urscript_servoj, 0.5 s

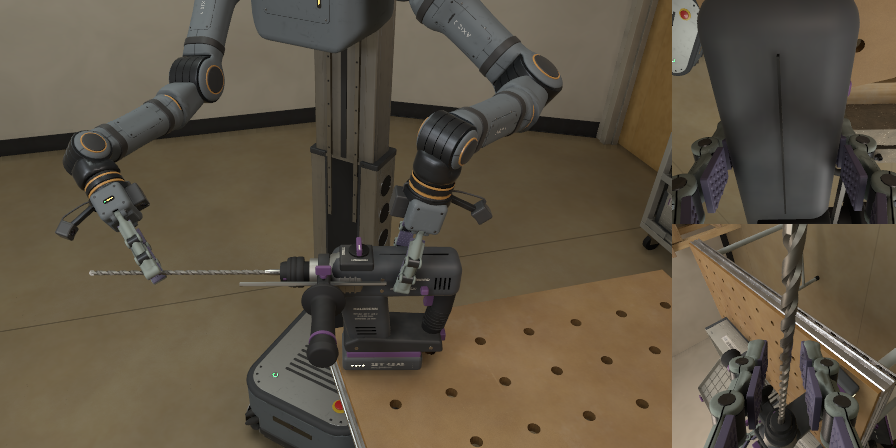R joints 36 -12 56 45 -69 -140, 655 70 193, 29 80 -52, -53 -33 -79, 24. L joints 3 58 100 68 -90 -50, 457 408 196, 10 -19 -98, 86 51 -1, 64. Torso joints 924. Camera 1157 708 802, -71 -42 -57, -51 86 0
servoj([0.6293, -0.2057, 0.9811, 0.7885, -1.2103, -2.4515]) # right
rq_move(198) # right
servoj([0.0536, 1.0127, 1.7393, 1.1949, -1.5779, -0.8788]) # left
rq_move(102) # left
set_torso([0.924])

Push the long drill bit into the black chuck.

servoj([0.5841, -0.1409, 1.1284, 0.8259, -1.3094, -2.4016]) # right
servoj([0.0560, 1.0088, 1.7377, 1.1912, -1.5821, -0.8811]) # left
rq_move(125) # left
